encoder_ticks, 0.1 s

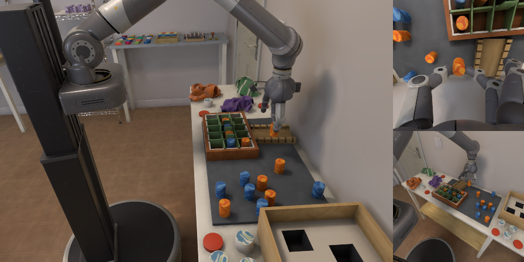R joints -2 54 -34 82 17 63 -127, 667 -217 973, 1 -1 -100, 36 93 0, 27, tips 0 -25 176, 30 105 171, 0 25 178, -30 105 171. Torso joints 865. Camera 198 -930 1453, 20 82 -53, 97 -26 -4
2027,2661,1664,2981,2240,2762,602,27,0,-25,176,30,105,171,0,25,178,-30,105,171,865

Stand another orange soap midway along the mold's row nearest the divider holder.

1964,2614,1661,3076,2256,2716,663,12,0,-19,174,30,99,175,0,14,174,-30,98,176,865
